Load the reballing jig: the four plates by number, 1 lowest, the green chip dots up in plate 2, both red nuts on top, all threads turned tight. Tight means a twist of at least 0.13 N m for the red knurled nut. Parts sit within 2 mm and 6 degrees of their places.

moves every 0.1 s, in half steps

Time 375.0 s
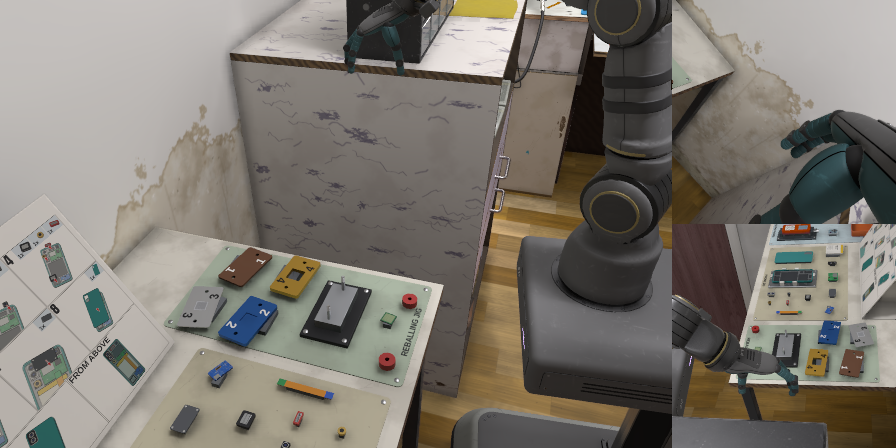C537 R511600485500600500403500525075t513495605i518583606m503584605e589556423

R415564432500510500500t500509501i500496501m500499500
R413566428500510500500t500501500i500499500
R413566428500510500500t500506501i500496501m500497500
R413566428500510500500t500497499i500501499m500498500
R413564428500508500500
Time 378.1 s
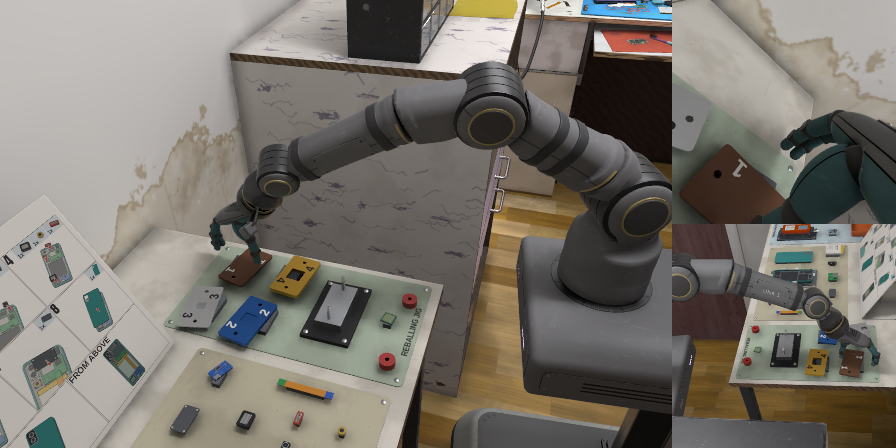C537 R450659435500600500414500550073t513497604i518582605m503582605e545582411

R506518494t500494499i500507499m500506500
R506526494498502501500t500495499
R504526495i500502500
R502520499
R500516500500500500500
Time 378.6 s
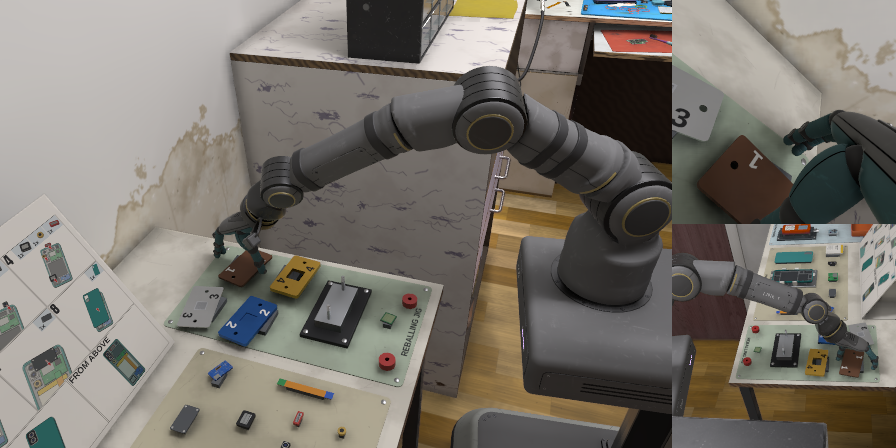C537 R451664433500600500414500551081t513491603i518589604m503588605e545583410

hold
hold
R501500502
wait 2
Rt500510501i500495501m500494500
Rt500515501i500489501m500489500
Rt500515501i500488500m500488500
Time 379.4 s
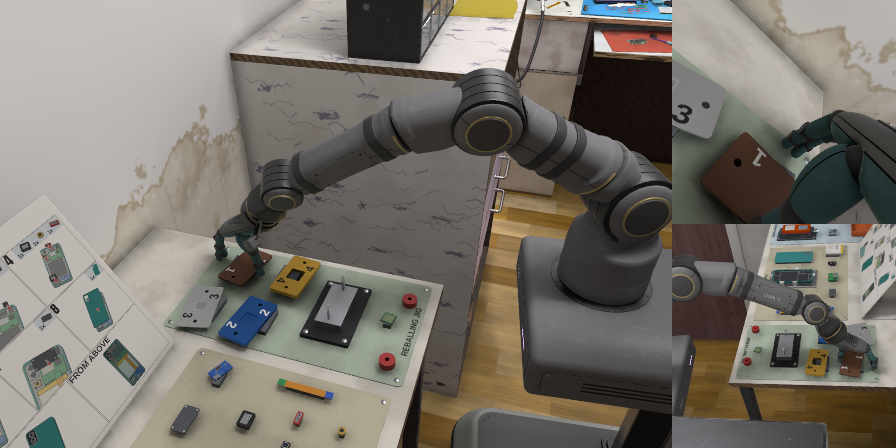C537 R451665434500600500414500551071t513499604i518582606m503583605e544584409

Rt500513500i500490500m500488500
Rt500506500i500490500m500488500
Rt500505500i500495500m500495500
Rt500502500i500501500m500500499
Rt500510500i500500499m500500499
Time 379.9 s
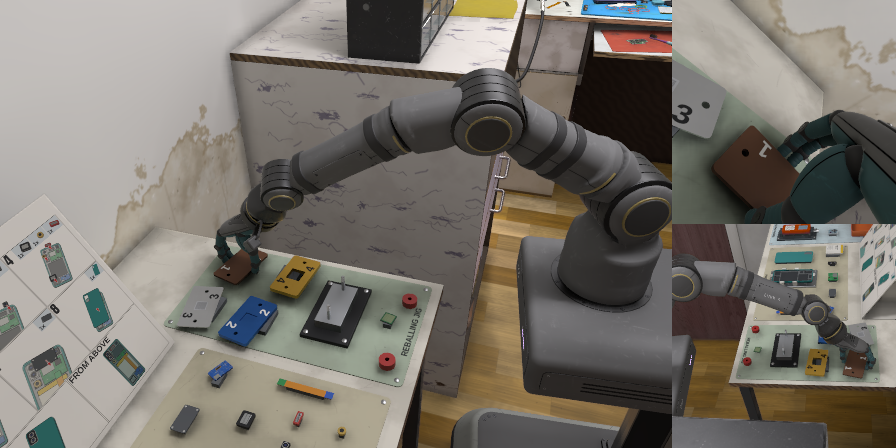C537 R451665434500600500414500551051t513508605i518572606m503572605e544584410

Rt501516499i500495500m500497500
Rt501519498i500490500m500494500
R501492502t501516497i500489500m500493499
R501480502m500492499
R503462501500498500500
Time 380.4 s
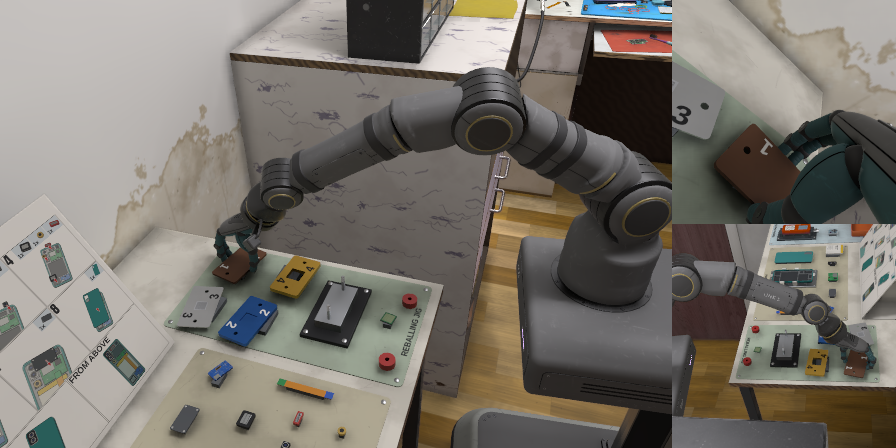C537 R451664434500600500414500551049t513511605i518573606m503573605e545583410

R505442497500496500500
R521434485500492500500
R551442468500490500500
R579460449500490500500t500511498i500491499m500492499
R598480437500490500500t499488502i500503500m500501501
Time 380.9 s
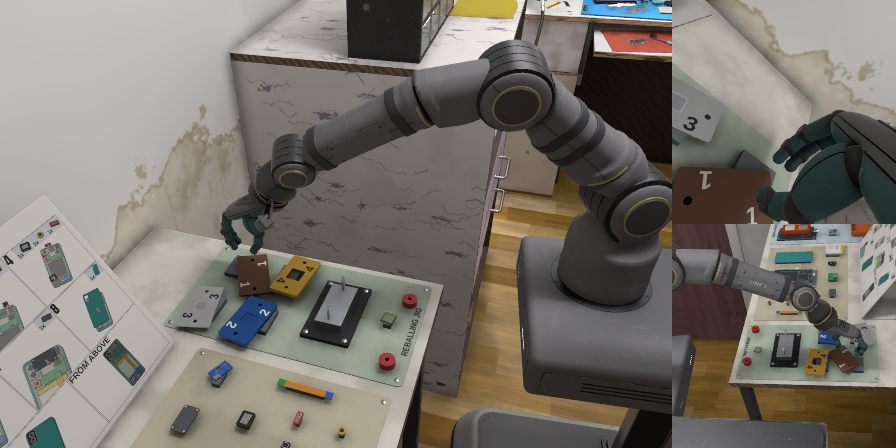C537 R458652429500600500411500546025t514526602i518562605m503565604e553573408

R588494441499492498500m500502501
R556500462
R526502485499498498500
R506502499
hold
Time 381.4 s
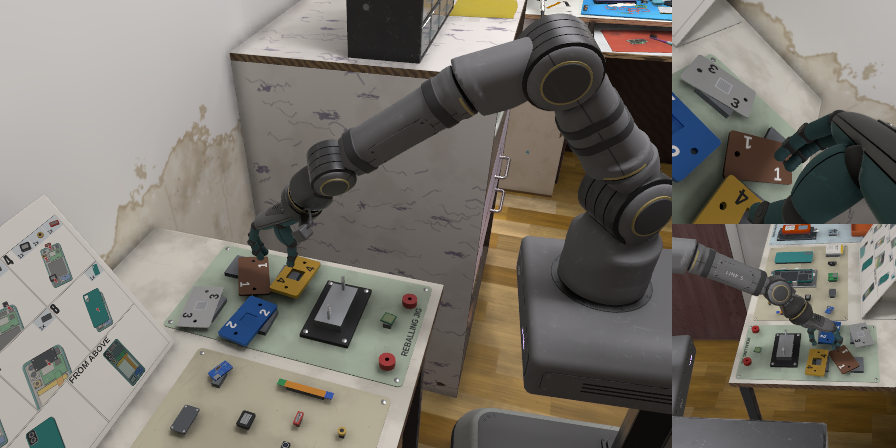C537 R469652421500600500410500543041t513512604i518566605m503566605e562566405

hold
R496506505500496496500t500494500i500506500m500506500
R489516509497492490500t500488500i500512500m500512500
R483528515495488487500t500487500i500513500m500513500
R480536517493488483500
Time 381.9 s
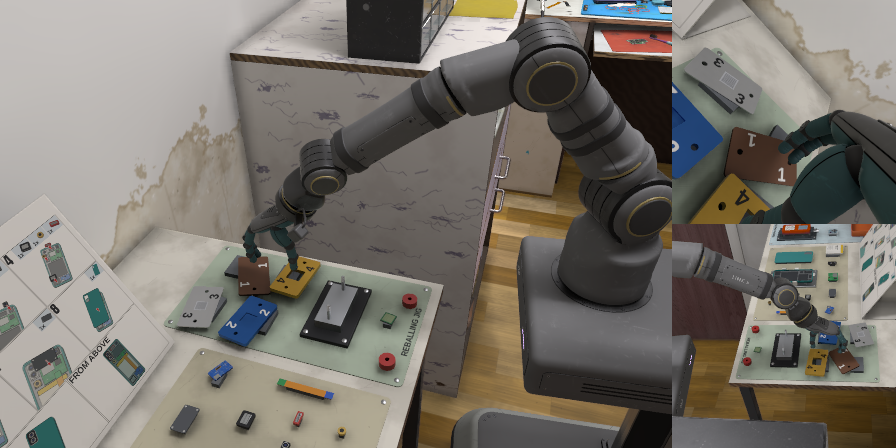C537 R467655423505600498408506539065t512501605i518578605m503578605e559568407

R481538516494486485500
R486536511494488485500
R492530507494490490500
R497522502
R498514504
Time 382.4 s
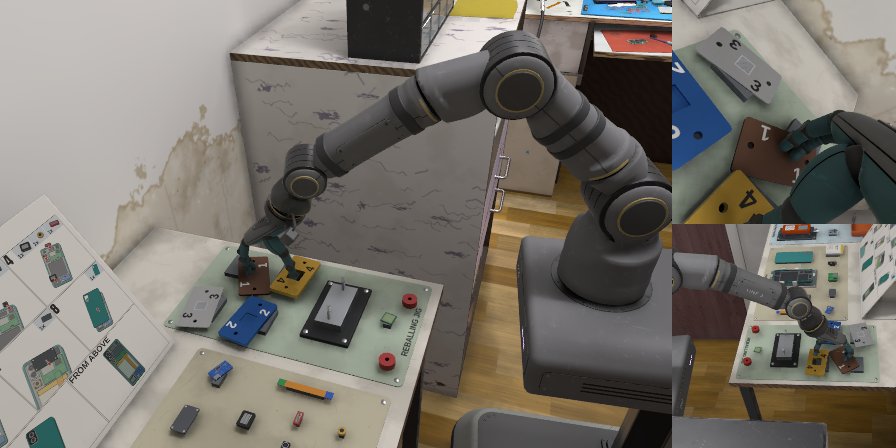C537 R465662424514599495406515532069t512498604i518580605m503580605e553574414

R494506506
R493502509
R489502513
R486502515m500502500
R483502519i500502500
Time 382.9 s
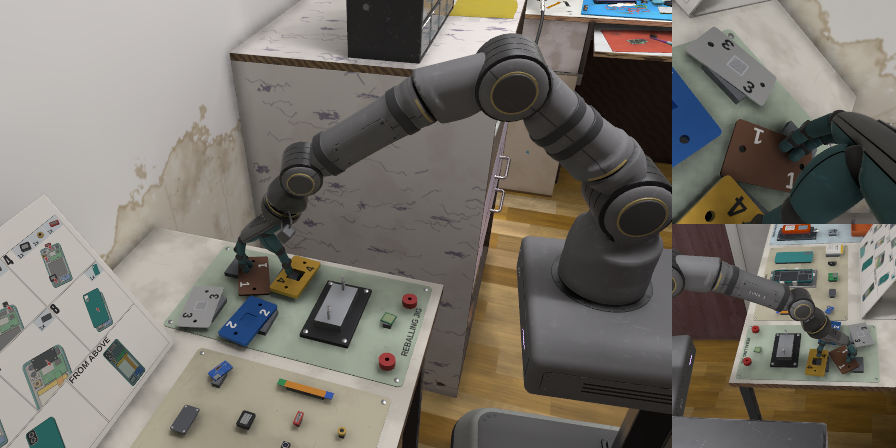C537 R463661426514599495406514531068t512498604i518579606m504579605e552575415

R482502520m500503500
R480502521
R482504520
R485504518
R488504514m500503501
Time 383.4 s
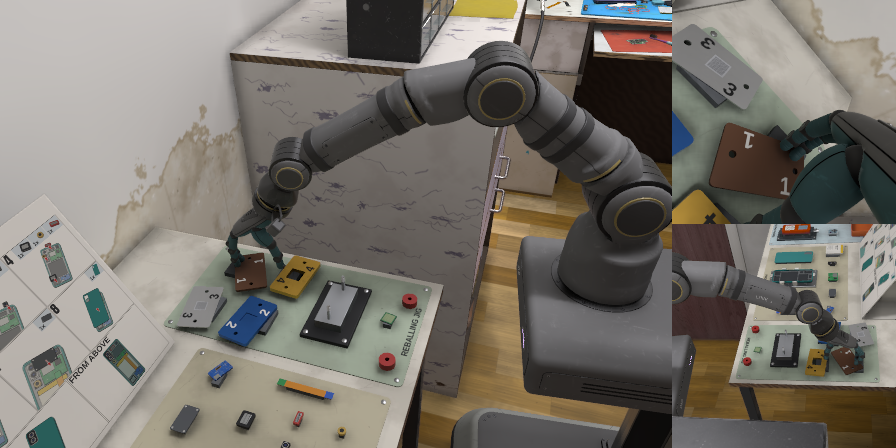C537 R460661430514599495406514532070t512498604i518581605m504580605e549578417

R490502511i500499500
R493500509
R496496505
R498490504501494502500
R495484503500486504500m499502500
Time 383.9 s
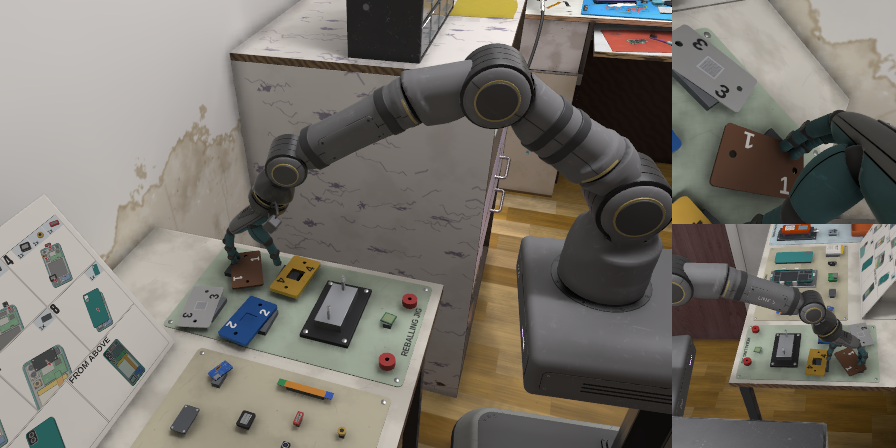C537 R458660431513599496406514530071t512498604i518580606m504583606e548579418

R487484505501474509500m500499500
R475492508502464511500m500498499
R467500510501458513500
R467504510501456513500
R471502510499454514500
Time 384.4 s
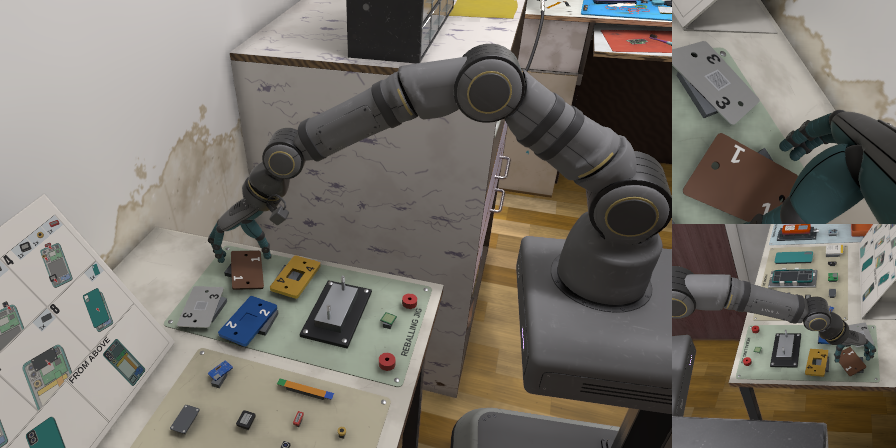C537 R452659433506600499400506504070t512498604i518580606m503581605e548581426

R479502508501454513500
R487502505500466512500
R493500504500480507500
R498500501
hold
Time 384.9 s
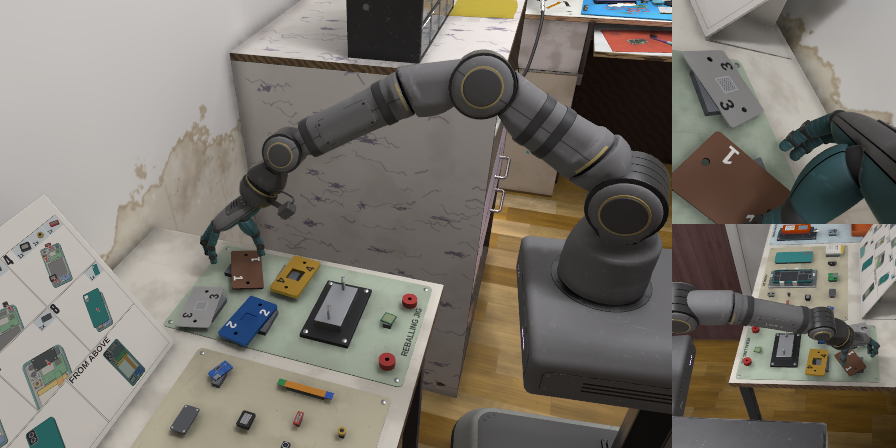C537 R450660434500600500401500484070t512498604i518580606m503581605e548585434

hold
hold
R509500499502500508500t500501500m500498500
R520502498506498515500m500499500
R527504495508496521500t500506500i500497500m500498500
R527508495509496523500t500502500i500498500m500497500
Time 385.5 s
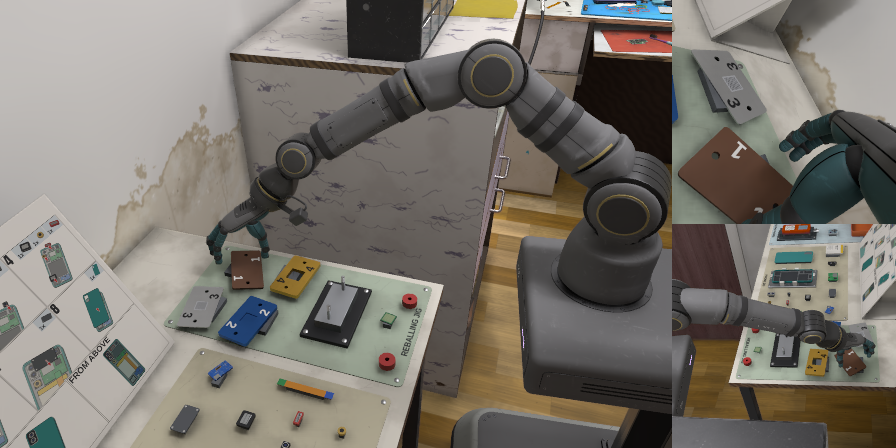C537 R453660433492600503402492483065t513501605i518578606m503579605e551581435

R519514496508496521500t500502500m500498500
R511518498507498519500t500508500i500495500m500496500
R503516501t500502500i500499500m500499500
R500514500t500508500i500495500m500497500
R498510501t500497500i500501500m500500501
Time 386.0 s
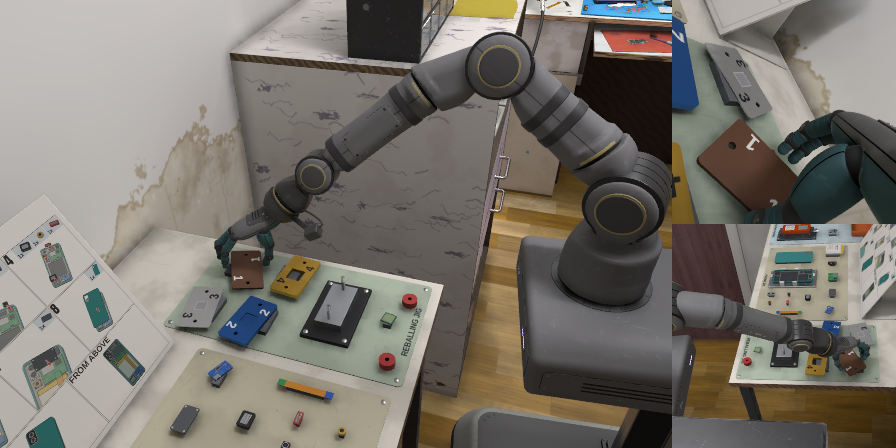C537 R454663433481598506403483482055t513507605i518574606m504575605e554579437

R498510501
Rm500501500
hold
hold
Rt500504500i500495500m500495500
Ri500491500
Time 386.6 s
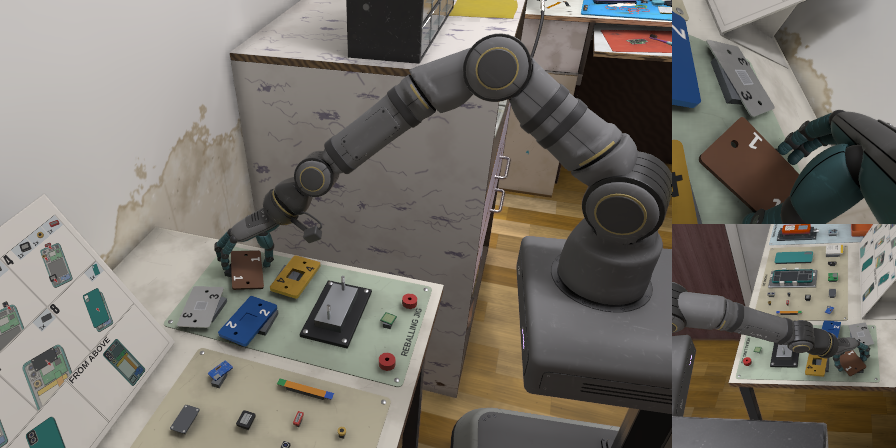C537 R454664433482598506403483482056t513505605i518574606m504574605e553580437

Ri500496500m500495500
Rt500504500i500496500m500495500
Rt500502500i500499500m500499500
Rt501508500i500494500m500498500
Rt501515499i500491499m500497499
Rt501517499i499490499m500495499
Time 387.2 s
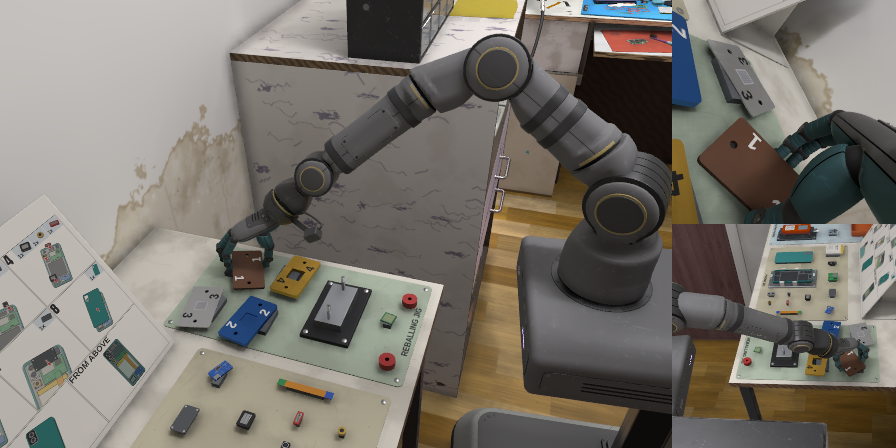C537 R454664433482598506403483482050t513507605i518569606m504570605e553580437

Rt501518498i499488498m500494499
Rm500494499
R499494503
R498482501i500489499
R500464500498504501500
R503444498496512498500
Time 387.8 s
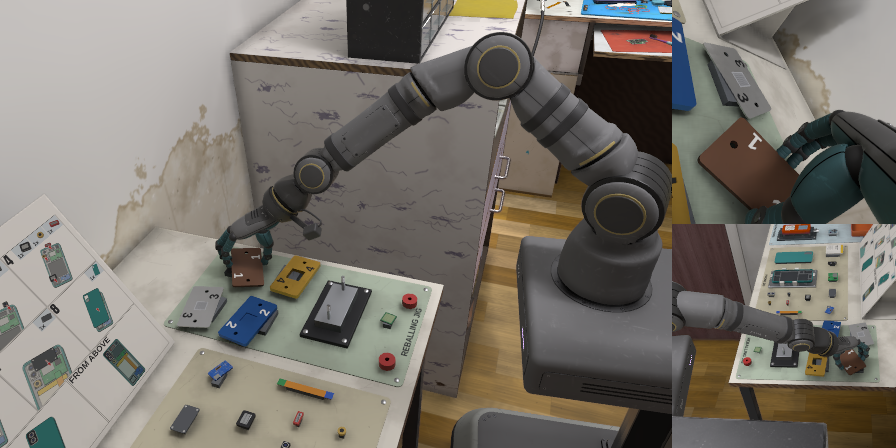C537 R454662433482598506403483482049t512508605i518569605m503569605e554579437

R519436489496520493500
R545440471495526491500
R570456454494528490500
R590476444494530490500
R599492439494532490500
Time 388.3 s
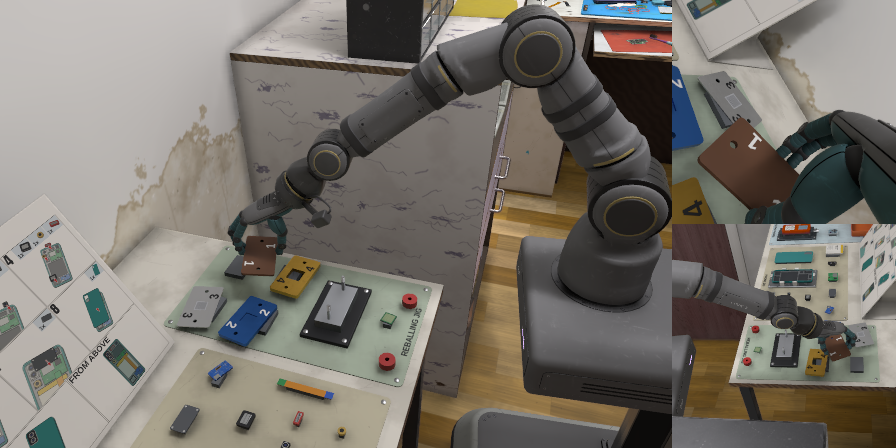C537 R464652426488599505401488499049t512508605i518569605m503569605e562567421

R603500439494532490500
R603502439494532490500
R600504441493532488500
R590504444493530488500
R578504451494528490500
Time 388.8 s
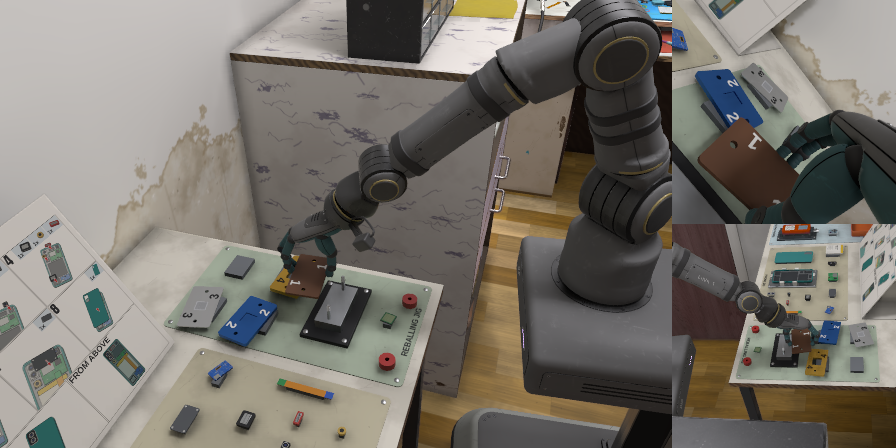C537 R485652413496600502403496523049t512508605i518569605m503569605e575560401

R562502463496522493500
R543502475
R526500485
R512500493
hold
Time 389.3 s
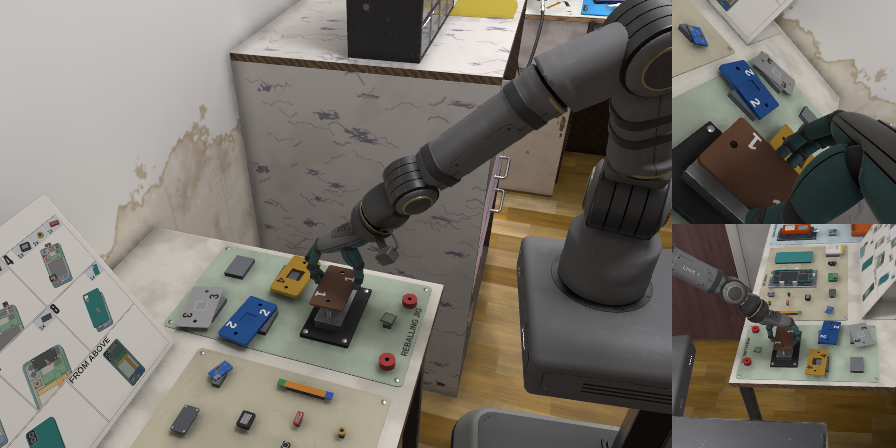C537 R495653407499600500405499532049t512508605i518569605m503569605e583559395

hold
R501500502499500498500
hold
hold
hold
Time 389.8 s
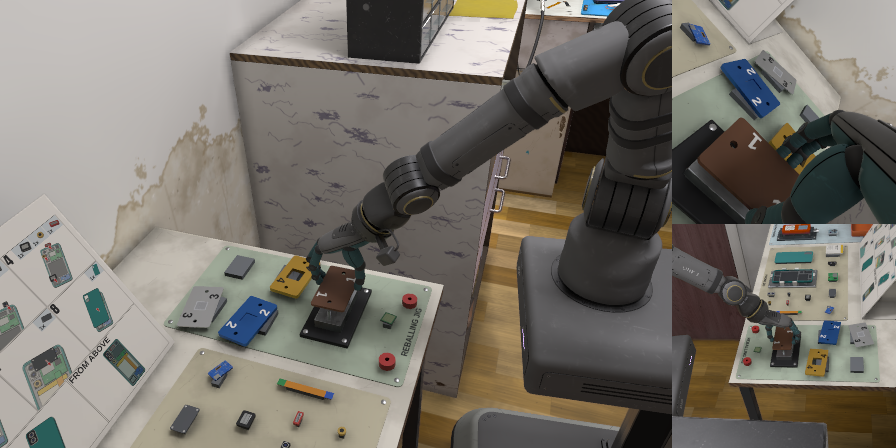C537 R495653407500600500405500532049t512508605i518569605m503569605e583559396

R498500501
R498502501
R498506501
R498510501
R498512501
R498512501
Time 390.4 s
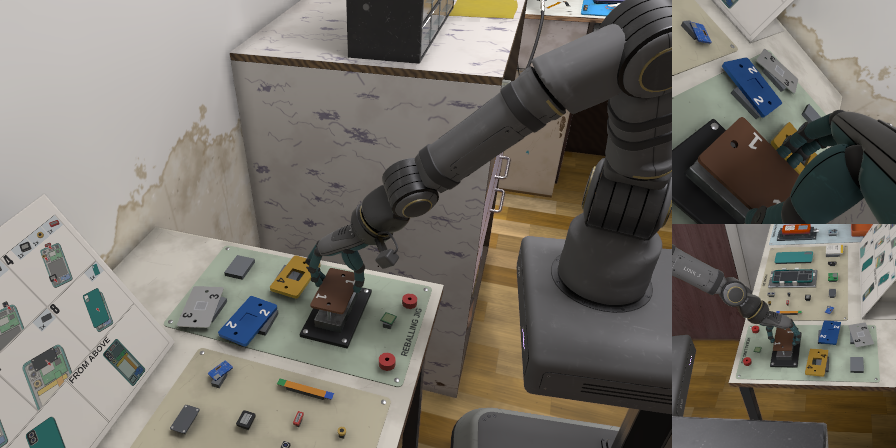C537 R495654407500600500405500532049t513508605i518569605m503569605e582559395

R499510503
R501510502
R499508503
R499506503
hold
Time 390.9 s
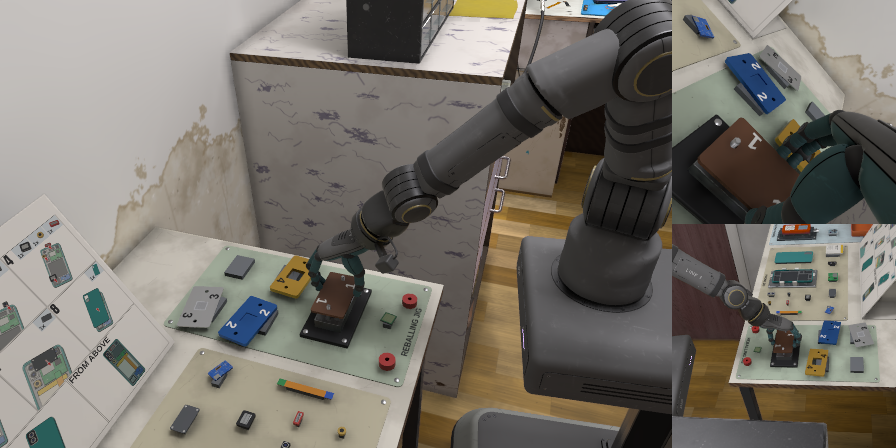C537 R495656407500600500405500532049t513508605i518569605m503569605e580560394

R502502499
hold
hold
R501500502
R499500505
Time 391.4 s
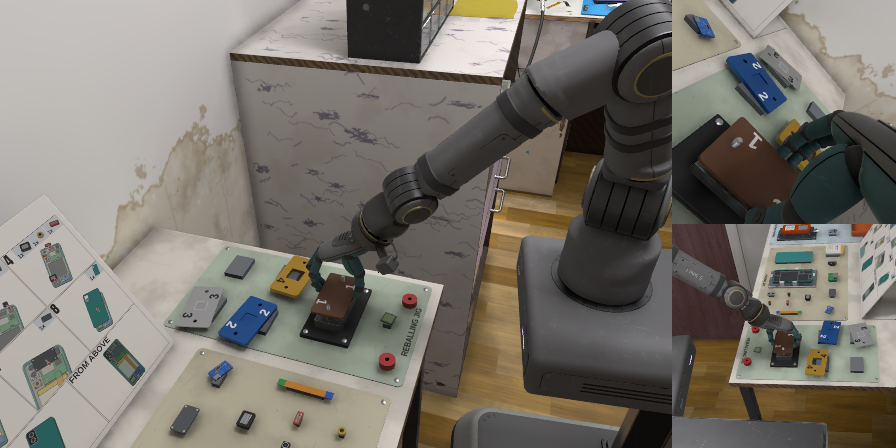C537 R495657407500600500405500532048t513508605i518569605m503570605e580560394

R498500504
R497500502
R497502499
R500506500
R501508502
